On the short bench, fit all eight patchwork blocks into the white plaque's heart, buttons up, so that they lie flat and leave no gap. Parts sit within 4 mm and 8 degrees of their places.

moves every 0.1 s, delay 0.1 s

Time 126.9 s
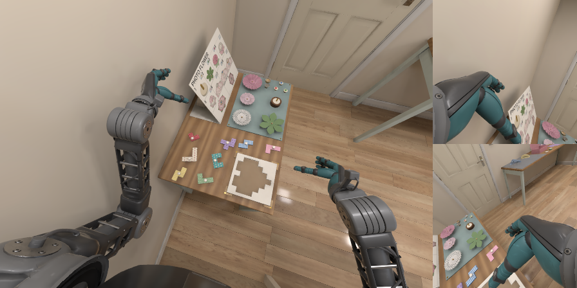C567 R579629288455570556589529535096t515488623i521606624m504606625r487607622e601623171 L466597344556562555554522419096t515512623i521394624m504394625r487393622e428644244

hold
B500498500
B500491500
B500482500
B500473500
B500465500
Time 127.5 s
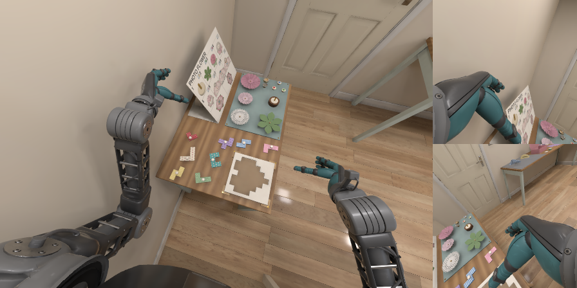C567 R581631287455570556589529535096t515488623i521606624m504606625r487607622e602626170 L468600343556562555554522419096t515512623i521394624m504394625r487393622e429646243

B500457500
B500450500
B500444501
B500439501
B500434500
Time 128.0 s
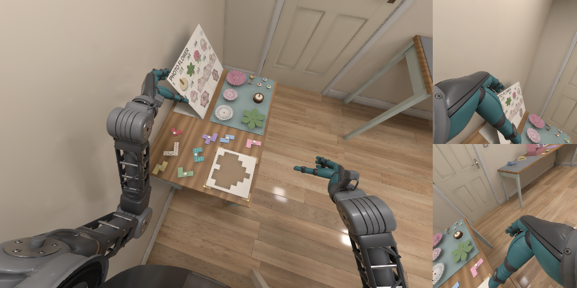C567 R585633285455570556589529536096t515488623i521606624m504606625r487607622e605628169 L472601340555562555555522420096t515512623i521394624m504394625r487393622e432648241

B500431500
B500429500
B500428501
B500428501
B500429500
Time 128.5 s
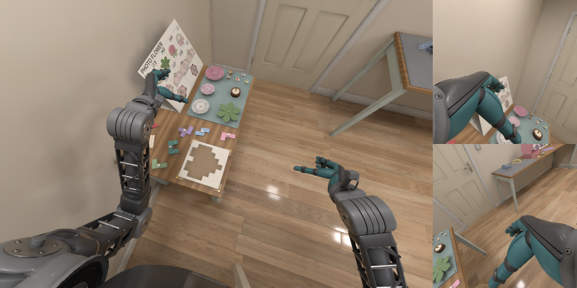C567 R585631284455570556589529535096t515488623i521606624m504606625r487607622e604626168 L472600341556562555554522419096t515512623i521394624m504394625r487393622e431646242

B499432500
B499435500
B500440501
B501445500
B500451500
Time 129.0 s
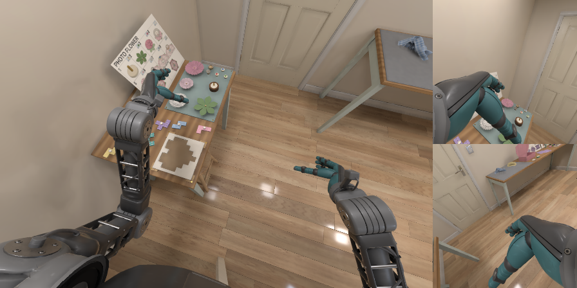C567 R582632281455570556589529535096t515488623i521606624m504606625r487607622e603627164 L469600338556562555554522419096t515512623i521394624m504394625r487393622e430647238

B499458500
B500466501
B500475500
B500484500
B500493500
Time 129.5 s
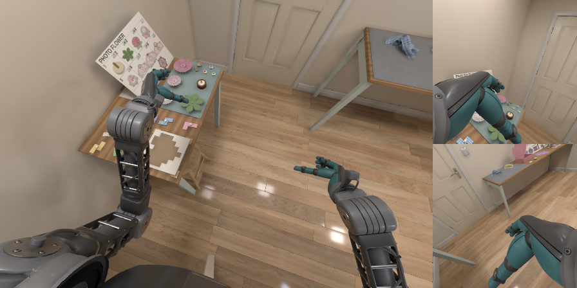C568 R585631285455570556589529535096t515488623i521606624m504606625r487607622e606626168 L472599341556562555554522419096t515512623i521394624m504394625r487393622e433646241

hold
hold
hold
hold
hold
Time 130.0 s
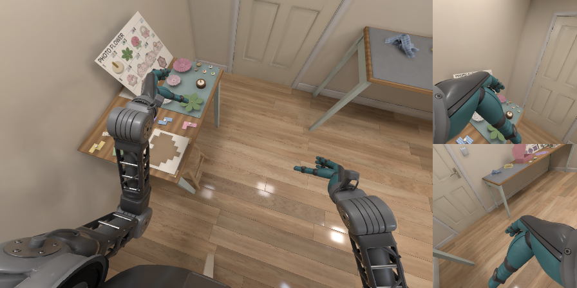C568 R584631285455570556589529535096t515488623i521606624m504606625r487607622e606626168 L471599341556562555554522419096t515512623i521394624m504394625r487393622e433646241

hold
Li499500500m500504500
Li498500500m500524497r500516501
Li496500500m501550480r500543492
Li495500500m502554456r502561465
Lm502532458r503546448
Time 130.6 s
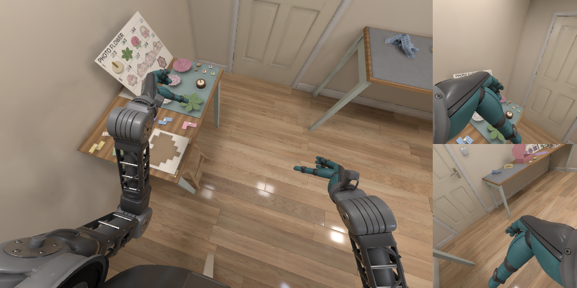C567 R577633288455570556589529535096t515488623i521606624m504606625r487607622e600628171 L463601344556562555555522419082t515512623i518395624m505435613r487427618e426648243

Lm501511475
hold
Lm500501495r500500494
Lt500497501i500503501r500499496
L496502501500499500500t500488501i500512501e495500499
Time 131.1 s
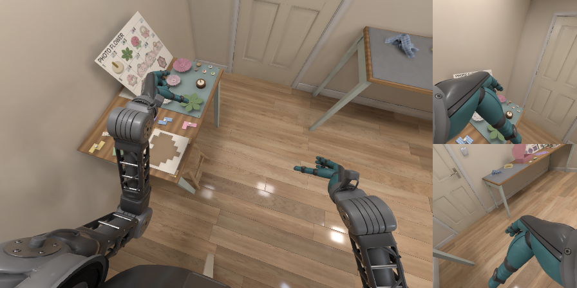C567 R577633288455570556589529535096t515488623i521606624m504606625r487607622e600628171 L463601344556562555555522419071t515512623i515396624m506456576r490460568e426648243

L491505501499497500500t500489501i500512501e488500498
L481511503498493500500t500488500i500510499e476499497
L471517505498490500500t500489500i500510500e465498494
L462522507498488500500t500488500i500511500e470498488
L456525508497486500500t500487500i500512500e484500483
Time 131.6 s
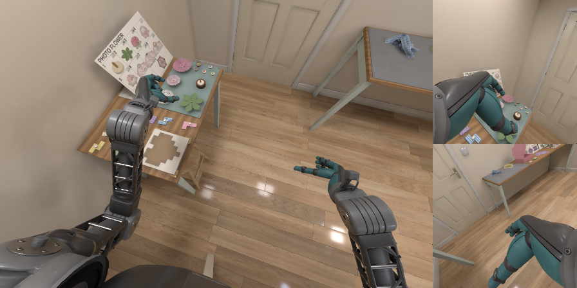C567 R577633288455570556589529535096t515488623i521606624m504606625r487607622e599628171 L454607345549564559564520426043t515494624i515415626m506456574r490460566e417647242

L455528508496484500500t500489500i500511500e494502482
L455529508496484500500t500490500i500512500e497502484
L454529508497484499500t500491500i500510500e491500487
L454529508497484499500t500491500e490499489
L455530508497485499500t500495499i500508498r500500499e489498492
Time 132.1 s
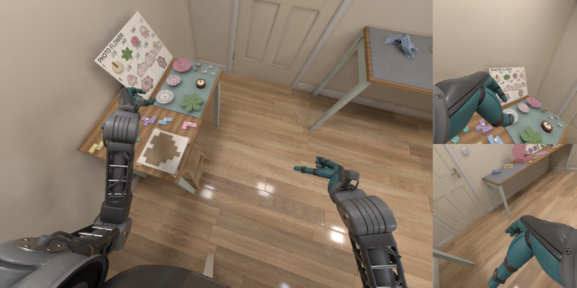C567 R577633288455570556589529535096t515488623i521606624m504606625r487607622e599628171 L429622350532567567582515445018t515477625i515433626m506457574r490460566e411647233

L456531509497485499500t500499500i500501500e493499494
L456531509497484499500t500494498i500507498m500500499e499500497
L457532508497485499500t501482495i502517495m500500497r500500497e504501499
L457533508497485499500t500499500i500501500m500500501r500500501e505501501
L457534508497485498500i499491502m500500501e505501504
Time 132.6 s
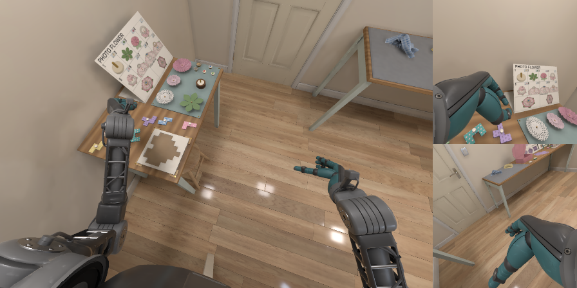C567 R577633288455570556589529535096t515488623i521606624m504606625r487607622e600628171 L405639354515571569594511468000t516463621i517447622m506457572r490460564e408647231

L458534508498485498500r500500502e504500506
L458534508498486498500e504500509
L458535508498486498500e504500512
L459535508498486498500e503499515
L460536508498485498500e502498517
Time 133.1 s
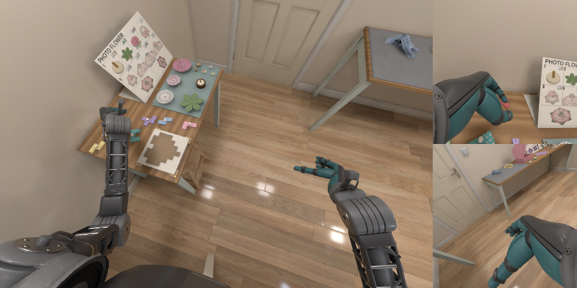C567 R577633288455570556589529535096t515488623i521606624m504606625r487607622e600628171 L382658359500573568600506493011t515472624i515435625m506456574r490460566e410647234

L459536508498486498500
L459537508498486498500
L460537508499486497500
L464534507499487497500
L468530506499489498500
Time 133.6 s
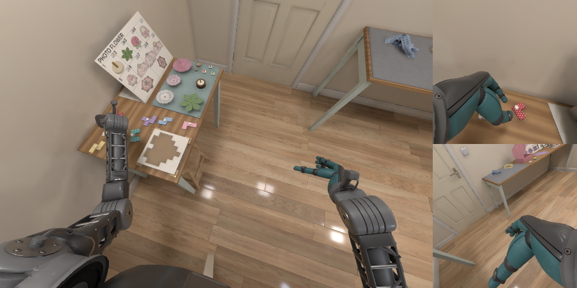C567 R577633288455570556589529535096t515488623i521606624m504606625r487607622e599628171 L360677363487575564598501518011t515472624i515435625m506456574r490460566e411645246

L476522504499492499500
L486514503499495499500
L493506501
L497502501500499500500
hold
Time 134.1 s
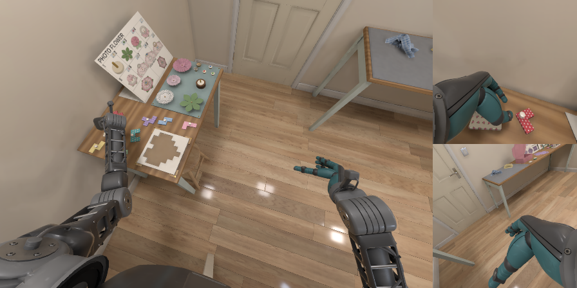C567 R577633288455570556589529535096t515488623i521606624m504606625r487607622e599628171 L351686364482577562596500529011t515472624i515435625m506456574r490460566e410642254

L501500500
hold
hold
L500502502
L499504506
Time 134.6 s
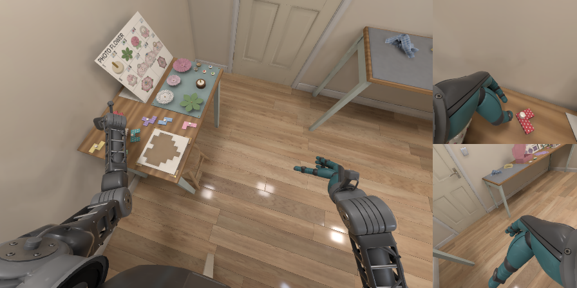C567 R577633288455570556589529535096t515488623i521606624m504606625r487607622e600628171 L351686364481577562596500529011t515472624i515435625m506456574r490460566e410642254

L498509513
L498513519
L498517522
L497518522
L497517517
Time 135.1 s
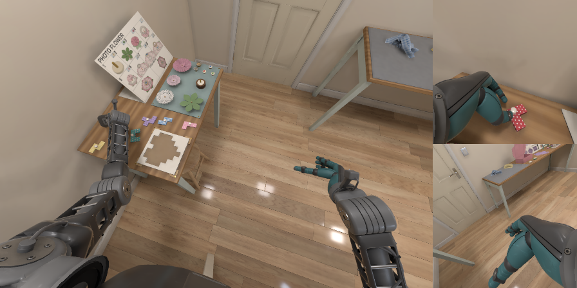C567 R577633288455570556589529535096t515488623i521606624m504606625r487607622e599628171 L350693374481577562596500529011t515472624i515435625m506456574r490460566e409636267

L498512511
L499507504
hold
L501503499t498500501
Lt498498501i500502501
Lt498496500i500504500
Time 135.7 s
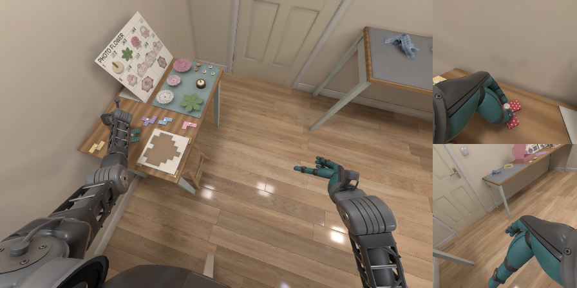C567 R577633288455570556589529535096t515488623i521606624m504606625r487607622e600628171 L349696377481576562596500529011t517471624i515435625m506456574r490460566e408633271

Lt498495500i500505500
Lt498495500i500506500
Lt498495500i500501500
Lt498494499
Lt497493499
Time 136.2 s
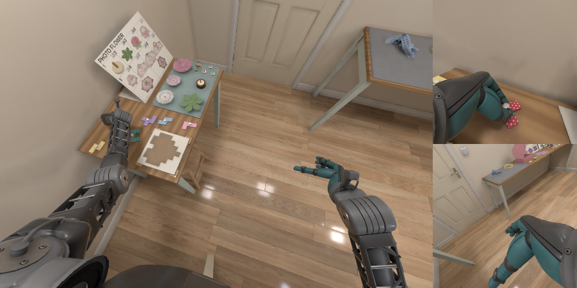C567 R577633288455570556589529535096t515488623i521606624m504606625r487607622e600628171 L349696377481576562596500529005t518467625i515439626m506457574r490460566e408633272

hold
Lt497498499i500502499
Lt498495498i501507498m500500499r500500499
Lt498493498i501509498m500500497r500500497
Lt498493498i501508498
Li501507498m500500497r500500497
Lm500500497r500500497
Lm500500497r500500497
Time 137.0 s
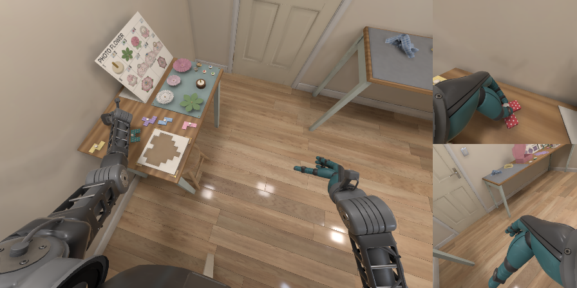C567 R577633288455570556589529535096t515488623i521606624m504606625r487607622e600628171 L349696377481576562596500529002t518465625i515439626m506456571r490460563e408632272

hold
L500498498m500500497r500499498
L500493498
L501483499t499495499i501505499
L502473500500501500500
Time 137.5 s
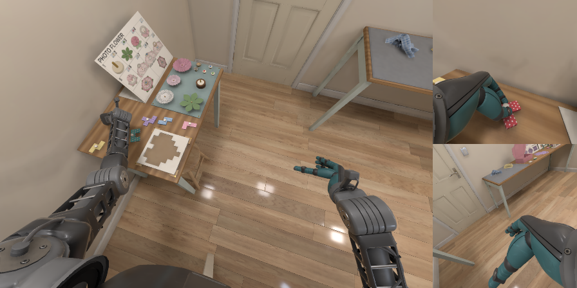C567 R577633288455570556589529535096t515488623i521606624m504606625r487607622e599628171 L349694376481577562596500529002t516464625i515439626m506456567r490459559e408633271

L504474496500504500500m500500501r500500501e498510482
L509481493500508500500e496513477
L515491489500512500500
L520497486500516500500
L523499483500519500500
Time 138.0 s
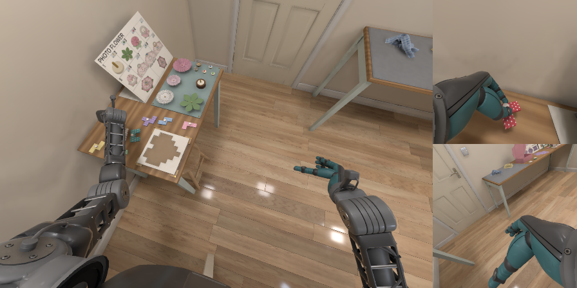C567 R577633288455570556589529535096t515488623i521606624m504606625r487607622e600628171 L354684373490577563599500516002t516464625i516439626m507456567r490459560e408639261

L524499483500520500500
L524499484500520500500
L524500485500520500500t501495498m500500501
L524500484500521500500t501494498i500506498e478499466
L524500484501521500500t502493498m500500499r500500499e474495468
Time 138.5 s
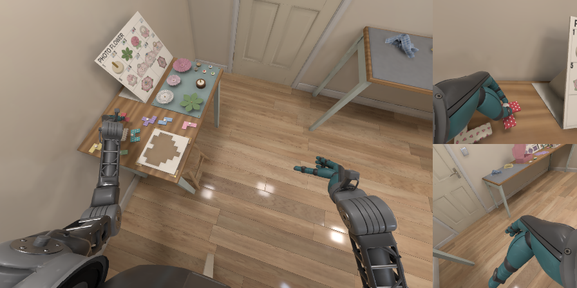C567 R577633288455570556589529535096t515488623i521606624m504606625r487607622e600628171 L368684365513577563598500480002t516464625i516439626m507456568r490459560e403644241

L524499484501520500500i501507498e472492471
L524500485500520500500m500500498e472489475
L524500485500520500500r500499499e470485479
L524499485500520500500e468482482
L525500485500521500500
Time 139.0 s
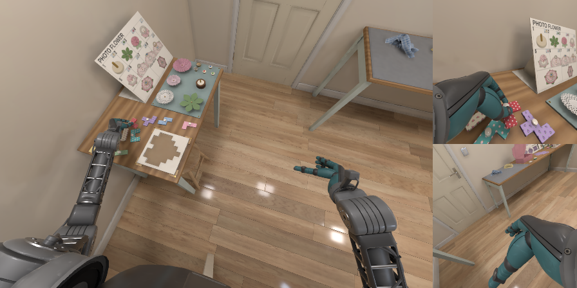C567 R577633288455570556589529535096t515488623i521606624m504606625r487607622e600628171 L382684356534577554584501446002t518464625i516439626m507456566r490458559e389640226

L525500486500521499500
L525499486500520499500
L525500486500520500500
L525500486500521500500
L525499486500521500500
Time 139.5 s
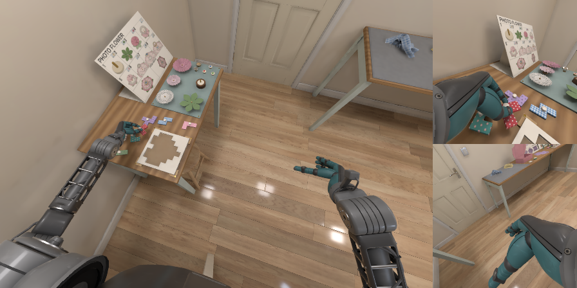C567 R577633288455570556589529535096t515488623i521606624m504606625r487607622e600628171 L396684347551577539559501420002t518464625i516439626m507456566r490458558e373627222

L525499486500520499500
L526500485500520499500
L526500485499520500500
L526500486499520500500
L524500488500518499500
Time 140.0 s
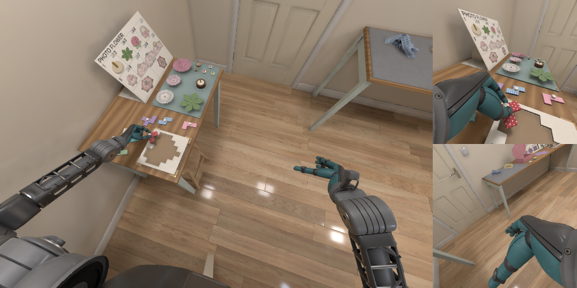C567 R577633288455570556589529535096t515488623i521606624m504606625r487607622e600628171 L410684338562577517527500404002t518464625i516439626m507456566r490458558e357606232

L520500489500516499500
L517500490500514500500
L514499491500513500500t501494498i501506498
L515499490500513500500t500495498
L515500489499513500500t500496499i501505499m500500501r500501501
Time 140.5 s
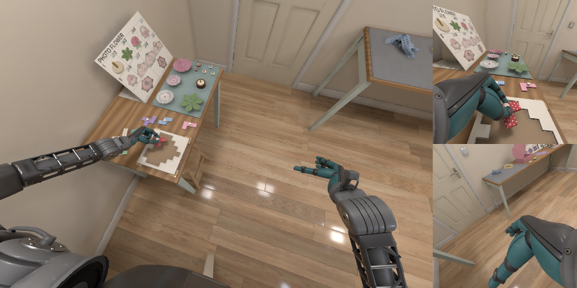C567 R577633288455570556589529535096t515488623i521606624m504606625r487607622e600628171 L420684333565576501500501400002t518464624i516439626m507456566r490458558e354588252

L519501486499514500500i500504499e503499508
L523501485499517500500r500501501
L526502484499519500500m500500501r500500501
L525500487500519500500
L521504487500516500500
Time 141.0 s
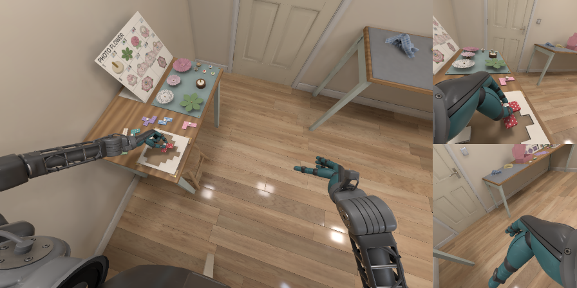C567 R577633288455570556589529535096t515488623i521606624m504606625r487607622e600628171 L431684326562576482471500404002t518464625i515439626m507456567r490459560e356586258

L515508490500512500500
L510509494500508500500
L505508498
L502506499
hold
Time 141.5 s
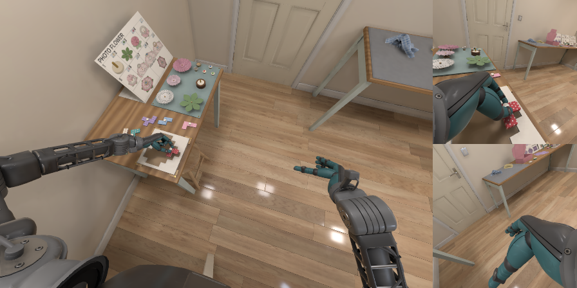C567 R577633288455570556589529535096t515488623i521606624m504606625r487607622e600628171 L437688322558576472456500410002t518464625i515439626m507456567r490458560e359590262

hold
hold
L499502498500500499500
L499504497499499498500
L500506496499498498500
L500505496500498498500
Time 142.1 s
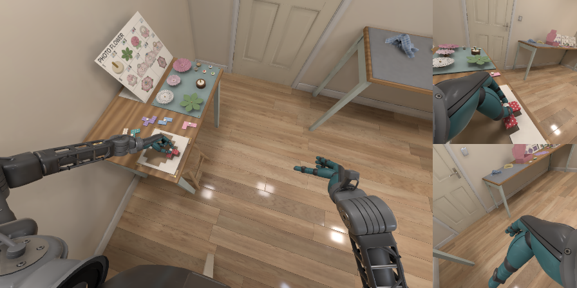C567 R577633288455570556589529535096t515488623i521606624m504606625r487607622e600628171 L437689321560575472457501410002t518464625i515439626m507456567r490458560e359592262

L500505497
L500505499
L501505501
L500505500
L499504499
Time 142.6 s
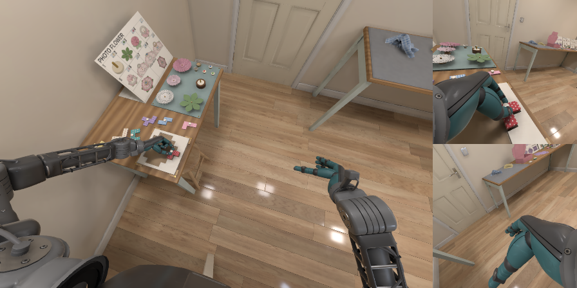C567 R577633288455570556589529535096t515488623i521606624m504606625r487607622e600628171 L437692320561574473458501409002t518464625i515439626m507456567r490458560e359593261

L500503500
L501502500
L501502499
L500502499
L500503499
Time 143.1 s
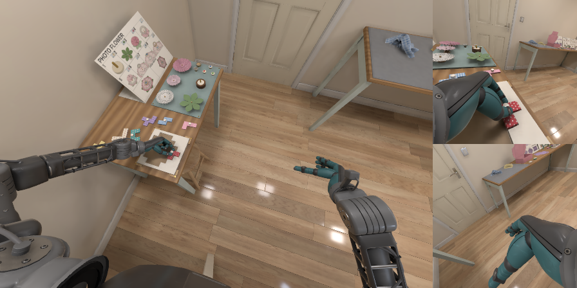C567 R577633288455570556589529535096t515488623i521606624m504606625r487607622e600628171 L437693320561574473458501409002t518464625i515439626m507456567r490458560e360594261

hold
hold
L500500500
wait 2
L501500500
L501499500t500497499
Lt500499500i500501500
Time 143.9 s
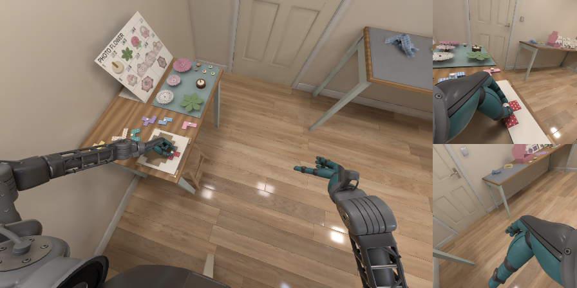C567 R577633288455570556589529535096t515488623i521606624m504606625r487607622e600628171 L437694319561574473458501409002t518464625i515439626m507456567r490458560e360595261

L500498500t500501500i500499500
Lt500503500i500497500
L500499500t500505500i499495500
L500499500t499506500m500500502r500501503
Lt498504500i500499500m500500505r500501504
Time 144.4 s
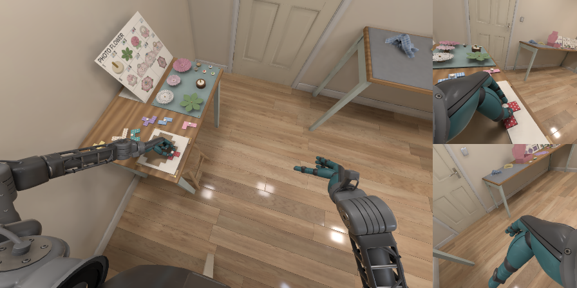C567 R577633288455570556589529535096t515488623i521606624m504606625r487607622e600628171 L437693319561574473458501409007t518468625i515436626m507456567r490458560e360595261

L500496500m500500505r500501504
L501492500m499501503r500500503
L502485500499500499500m499500502r500500502
L505479501499498498500
L511474502497495496500
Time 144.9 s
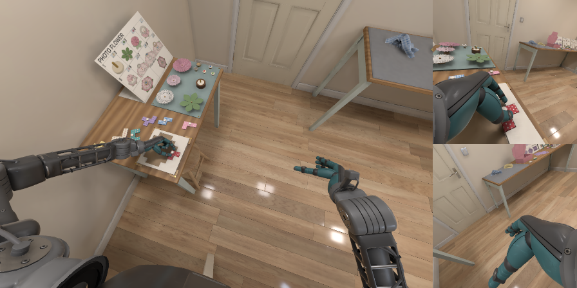C567 R577633288455570556589529535096t515488623i521606624m504606625r487607622e600628171 L438690319562574473458501409011t516471625i515434626m506457573r490460565e359592261

L517471503496492494500t499500500m500500501
L518470506495489493500
L516470508494486493500
L510473512494483493500
L503479513495482495500
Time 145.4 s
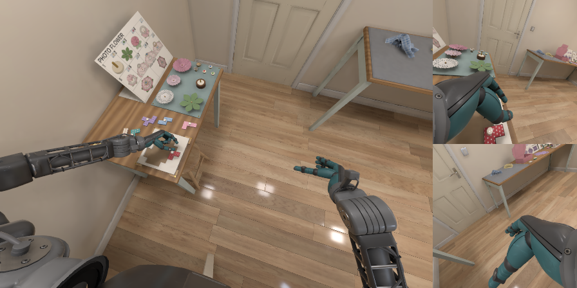C567 R577633288455570556589529535096t515488623i521606624m504606625r487607622e599628171 L446673323574564481477497403011t515471625i515434626m506457574r490460566e356586258

L497488511496484497500
L495493510497487498500
L494496510497488499500
L490497511497487499500
L483499512497484500500
